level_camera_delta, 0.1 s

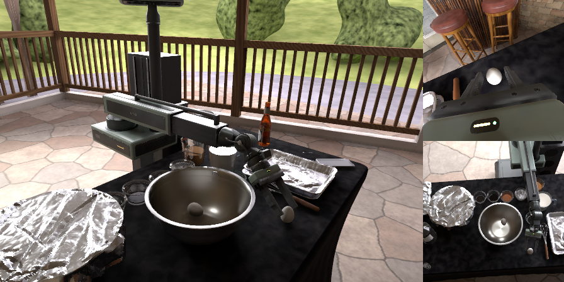R 255 540 745, 48 60 -64, -80 1 -60, 58. Camera 587, 1 39 92, 100 -3 0

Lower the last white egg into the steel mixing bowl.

R505517494508500505500
